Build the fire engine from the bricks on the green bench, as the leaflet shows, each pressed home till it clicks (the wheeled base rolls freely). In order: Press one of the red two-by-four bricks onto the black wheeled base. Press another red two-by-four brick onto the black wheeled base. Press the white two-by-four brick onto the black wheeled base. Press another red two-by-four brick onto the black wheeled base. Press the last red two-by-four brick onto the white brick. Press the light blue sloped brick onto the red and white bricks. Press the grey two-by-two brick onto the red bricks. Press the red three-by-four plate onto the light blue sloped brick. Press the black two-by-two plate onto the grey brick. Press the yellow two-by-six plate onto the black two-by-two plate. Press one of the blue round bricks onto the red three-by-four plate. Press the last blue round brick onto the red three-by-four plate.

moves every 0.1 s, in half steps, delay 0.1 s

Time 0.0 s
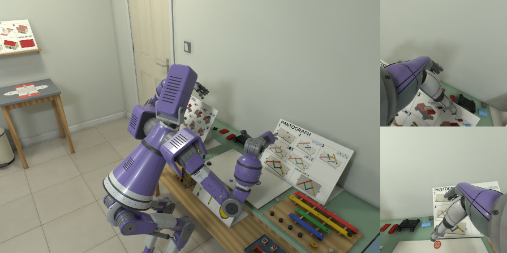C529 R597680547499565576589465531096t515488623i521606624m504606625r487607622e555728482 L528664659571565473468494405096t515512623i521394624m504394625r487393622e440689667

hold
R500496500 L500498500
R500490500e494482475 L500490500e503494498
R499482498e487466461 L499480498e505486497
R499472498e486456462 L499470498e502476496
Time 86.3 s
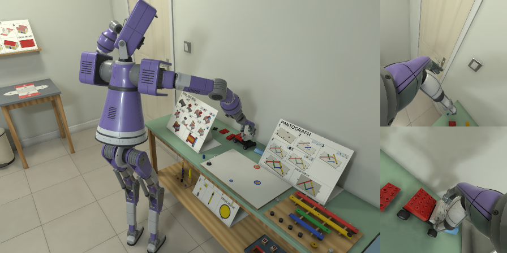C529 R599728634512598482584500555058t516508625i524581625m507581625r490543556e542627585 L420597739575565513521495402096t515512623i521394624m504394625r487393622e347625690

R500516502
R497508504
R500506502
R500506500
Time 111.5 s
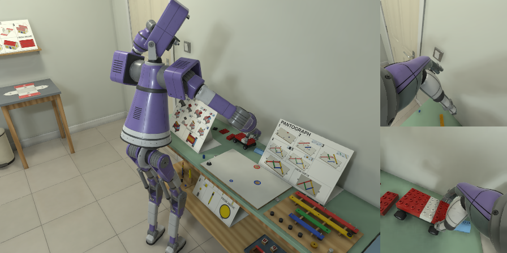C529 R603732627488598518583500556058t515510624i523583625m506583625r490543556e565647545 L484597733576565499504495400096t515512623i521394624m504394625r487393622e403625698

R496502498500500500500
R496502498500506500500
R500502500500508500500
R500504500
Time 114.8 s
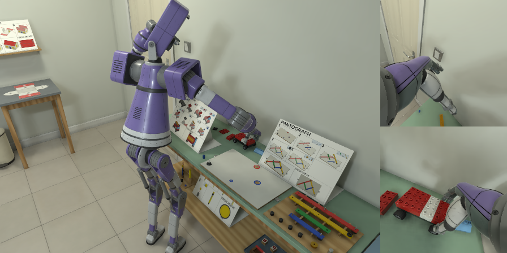C529 R603733627488598518583500555077t515501624i524593625m506593625r490541560e564648545 L484597733576565499504495400096t515512623i521394624m504394625r487393622e403625698

Rt500501500m500498500r500499505
hold
Rr500500502
hold
R500498500t500499500i500502500m500502500
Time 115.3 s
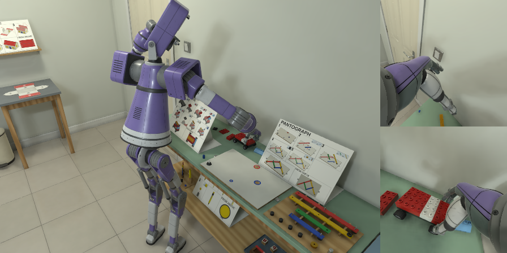C529 R603733627488598518583500555075t515502624i524591625m506591625r490540566e564648545 L484597733576565499504495400096t515512623i521394624m504394625r487393622e403625698

R500484500
R498464502500498500500
R484452518498490504500
R468448542496482506500
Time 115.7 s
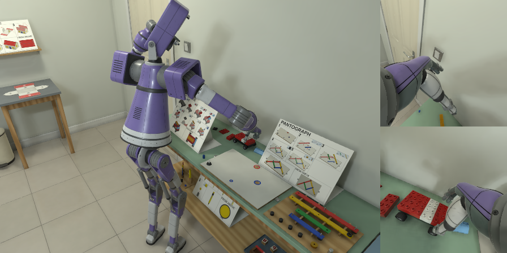C529 R601726629487598517582501558077t515501624i524593625m506593625r490540566e566644544 L484597733576565499504495400096t515512623i521394624m504394625r487393622e403625698

R454464564504470508500
R445484580514464510500
R439510582524472510500
R435528574526484508500
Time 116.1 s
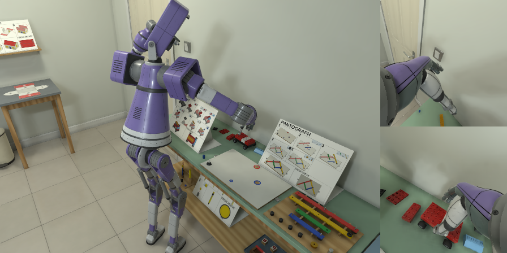C529 R590722645477595522567499574077t515501624i524593625m506593625r490540566e568646550 L484597733576565499504495400096t515512623i521394624m504394625r487393622e403625698

R432544558516500508500
R440544542504512506500
R454542528496516504500
R474532514494512502500
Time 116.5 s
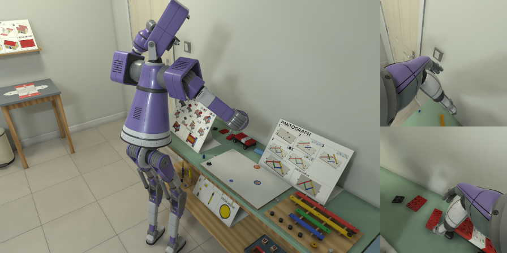C529 R577731655474592528571498571077t515501624i524593625m506593625r490540566e561659556 L484597733576565499504495400096t515512623i521394624m504394625r487393622e403625698

R488518506
R496506502498502500500
R500502500500502500500
hold
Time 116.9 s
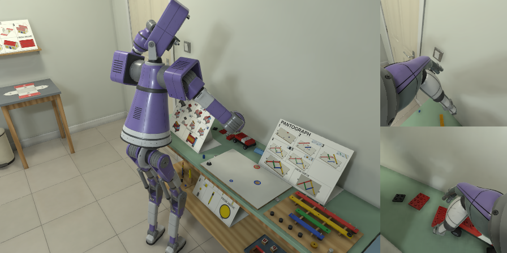C529 R576733656474593527573500569077t515501624i524593625m506593625r490540566e559661557 L484597733576565499504495400096t515512623i521394624m504394625r487393622e403625698

hold
hold
R498512500
R498524500
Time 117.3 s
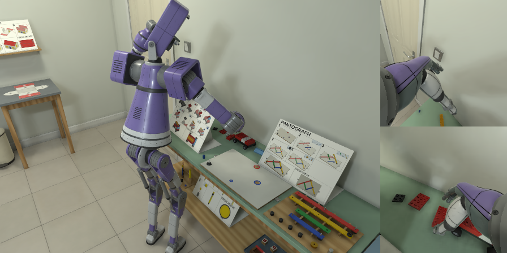C529 R576734656474593528573500569077t515501624i524593625m506593625r490540566e558662557 L484597733576565499504495400096t515512623i521394624m504394625r487393622e403625698

R498528500
R500524500500502500500t500504500i500497500m500497500
R500524500t500507500i500495500m500495500
R500520500i500495500m500495500
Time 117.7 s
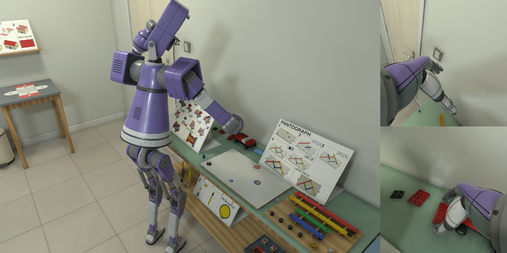C529 R576740656474593528573500568071t515504624i524591625m506591625r490540566e556664559 L484597733576565499504495400096t515512623i521394624m504394625r487393622e403625698

R502510500t500506500i500495500m500495500
Rt500506500i500495500m500495500
Rt500505500i500495500m500495500
Rt500500501i500499500m500500501
Rt500510500i499496500m500496500r500500499
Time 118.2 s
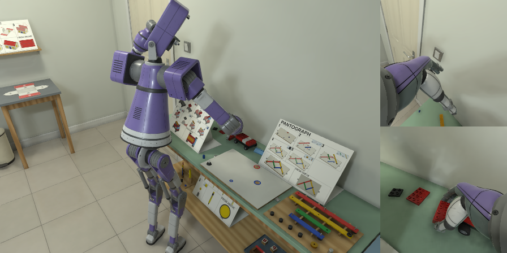C529 R576741656474593528573500568062t515509624i524585625m506585625r490540566e556665560 L484597733576565499504495400096t515512623i521394624m504394625r487393622e403625698

Rt501521498i499491500m500492499r500500497
Rt502528495i499487499m500487497
Rr500500497
Rt502527495i499485499m500486497r500500497
hold
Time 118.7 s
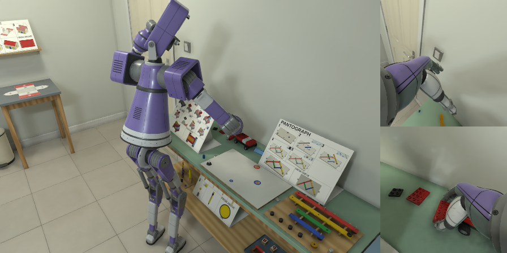C529 R576741656474593528573500568058t515512624i524585625m507585625r490540562e556665560 L484597733576565499504495400096t515512623i521394624m504394625r487393622e403625698

Rr500500497
hold
R500498500r500501497
R500484500
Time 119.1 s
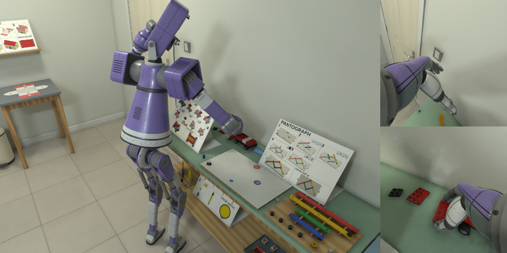C529 R576741656474593528573500568058t515512624i524585625m507585625r490540558e556665560 L484597733576565499504495400096t515512623i521394624m504394625r487393622e403625698

R502466500
R506446498498500502500r500501499
R514432494496500506500
R536428482492502510500
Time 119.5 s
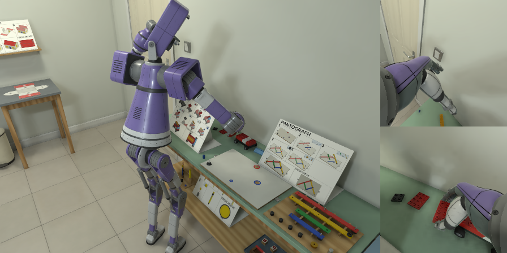C529 R577730656473593527574502568058t515512624i524585625m507585625r490542557e560659557 L484597733576565499504495400096t515512623i521394624m504394625r487393622e403625698

R556436468492502512500r500501499
R564462448502504504500
R566484430510508494500
R555500426508514490500
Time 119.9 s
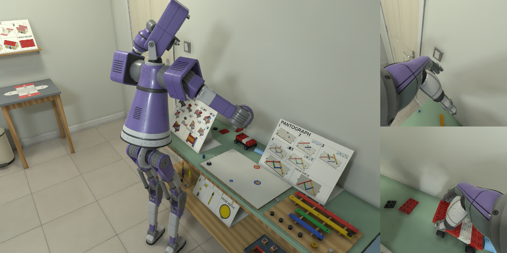C529 R590722645472592528576504565058t515512624i524584625m507585625r490543556e566648549 L484597733576565499503495400096t515512623i521394624m504394625r487393622e403625698

R544504436504518492500
R530506454500516496500
R522508470498512498500
R512508486
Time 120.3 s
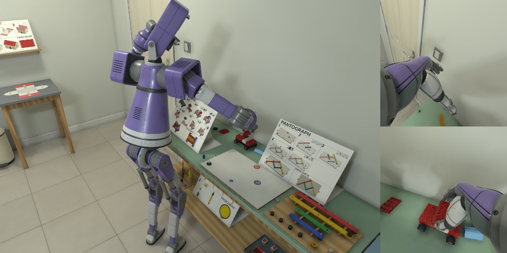C529 R597722635479592532583500556058t515512624i524584625m507585625r490543556e565645542 L484597733576565499504495400096t515512623i521394624m504394625r487393622e403625698

R504504496498502500500
hold
hold
R500500500
hold
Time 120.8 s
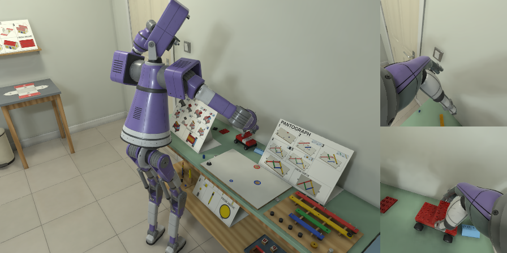C529 R598723634479593531583500555058t515512624i524584625m507585625r490543556e565645542 L484597733576565499504495400096t515512623i521394624m504394625r487393622e403625698

hold
R506506492
R510512486
R508518490
R504520496
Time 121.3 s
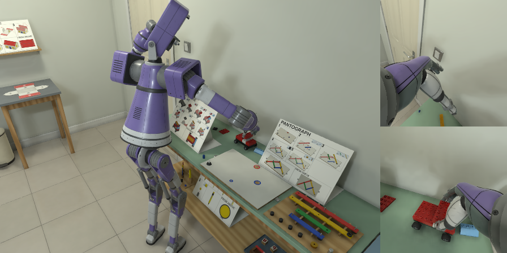C529 R599725632479593531583500555058t515512624i524584625m507585625r490543556e565646542 L484597733576565499504495400096t515512623i521394624m504394625r487393622e403625698

R500516500
R500512500
R500506502500498500500
R502502502500496500500
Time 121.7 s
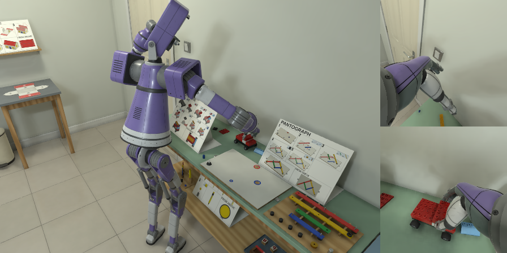C529 R599728632479593531583500556058t516512624i524584625m507585625r490543556e565647543 L484597733576565499504495400096t515512623i521394624m504394625r487393622e403625698

R500502498500496500500
R498502496
R496502500500504500500
R498502500500510500500
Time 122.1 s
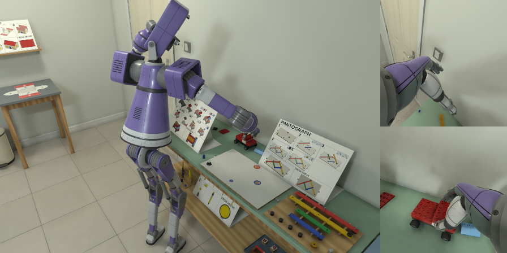C529 R599728632479593531582500557058t516512624i524585625m507585625r490543556e565646543 L484597733576565499504495400096t515512623i521394624m504394625r487393622e403625698

hold
R498504498500500500500
R500504500
R502504500500496500500
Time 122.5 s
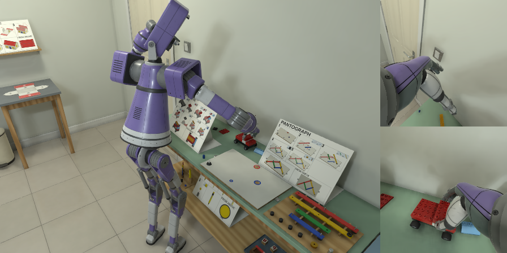C529 R599728632479593532584500554058t515512624i524584625m507585625r490543556e564647542 L484597733576565499504495400096t515512623i521394624m504394625r487393622e403625698

hold
hold
hold
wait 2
R498510500t502539489i499480497m498480496
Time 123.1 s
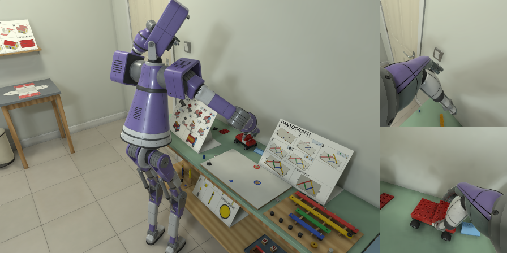C529 R599728632479592532583500556058t516512624i524584625m507585625r490543556e564647543 L484597733576565499504495400096t515512623i521394624m504394625r487393622e403625698

R498516498t503546485i498476496m498477494
R498520496498500500500t503547485i498475496m499477494
R496526496
R496530496
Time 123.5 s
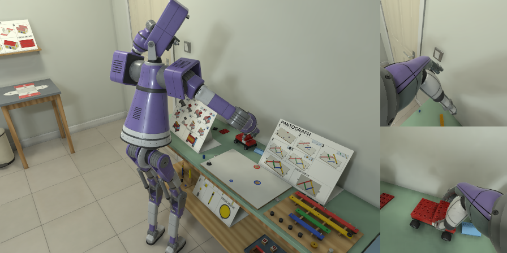C529 R599729632479592532583499556057t516512624i525584625m507584625r490543556e564648543 L483597733576565499504495400096t515512623i521394624m504394625r487393622e403625698

R494530494
hold
R496528494
hold
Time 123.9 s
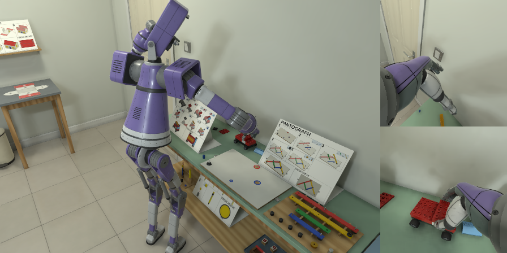C529 R599729632479592533583499556057t517512624i525584625m507584625r490543556e564648543 L483598733576565499504495400096t515512623i521394624m504394625r487393622e403625698

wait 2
R496514498t501525496i498487499m499488498
R498500502t500501500i500500501m500499500
R500500502t500499500i500501500m500501500
R500500502t500498500i500501500m500501500
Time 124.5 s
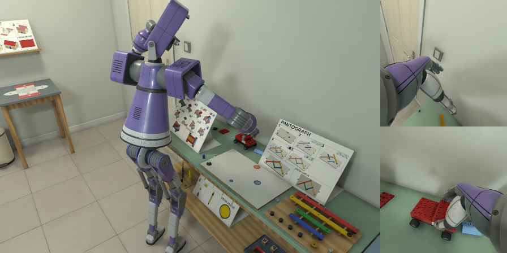C529 R599729632479593531583500556060t517511624i525586626m507586625r490543556e564648543 L484598733576565499504495400096t515512623i521394624m504394625r487393622e403625698

Rt500499500i500501500m500501500
Rt500498500i500502500m500502500
Rt500491500i500508500m500508501r500499504
Rt499492500i499507500m499509501r500498506
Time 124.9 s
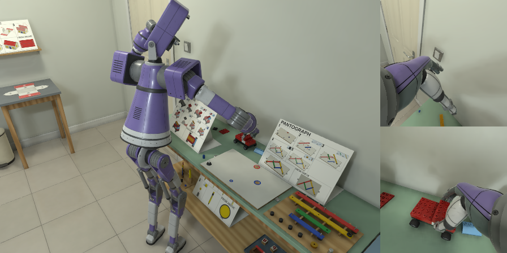C529 R599729633479593531583500556065t517508624i525588626m507588625r490543556e564648543 L484597733576565499504495400096t515512623i521394624m504394625r487393622e403625698

Ri499503500m499505500r500498508
Rt499499500i499498500m499499500
Rt499501500m500496500r500500504
Rm500497500r500500502
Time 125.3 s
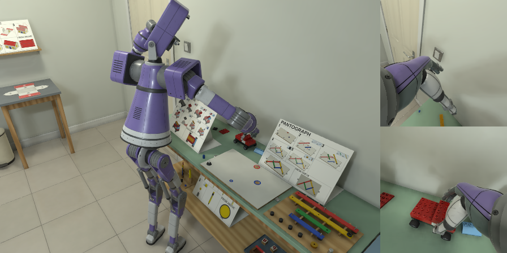C529 R599729633479593531583500556077t516501624i524592626m506594625r490540564e564648543 L484597733576565499504495400096t515512623i521394624m504394625r487393622e403625698

hold
hold
R500484498
R500466498
